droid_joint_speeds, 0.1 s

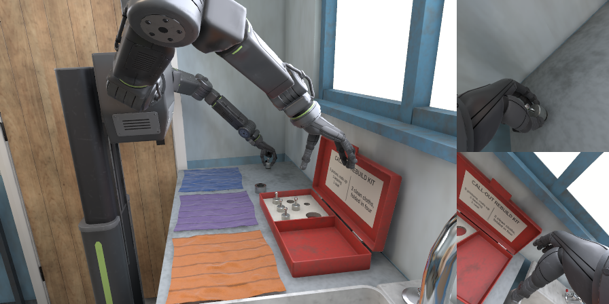R joints -33 120 18 124 61 -40 71, 485 -297 284, 0 0 -100, 100 0 0, 81, tips 13 -10 103, 18 89 104, 3 90 105, -11 90 102, -24 88 86. L joints 71 64 -117 75 56 -11 46, 523 454 32, 0 0 -100, -100 0 0, 20, tips 12 -22 105, 20 -53 106, 5 -55 105, -8 -35 48, -18 -33 44. Torso joints 817. Base. Camera 218 -917 514, 8 96 -28, 99 -10 -5

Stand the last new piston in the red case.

[0.00, 0.00, 0.00, 0.00, 0.00, 0.00, 0.00, 0.00, 0.000, 0.000, 0.000, 0.000, 0.000, 0.000, 0.000, 0.000, 0.000, 0.000, 0.000, 0.000, 0.000, 0.000, 0.000, 0.36, 0.21, -0.11, 0.32, 0.24, -0.22, -0.27, 0.93, 0.000, 0.000, 0.000, 0.000, 0.000, 0.000, 0.000, 0.000, 0.000, 0.000, 0.000, 0.000, 0.000, 0.000, 0.000, 0.000, 0.000, 0.000, 0.00]
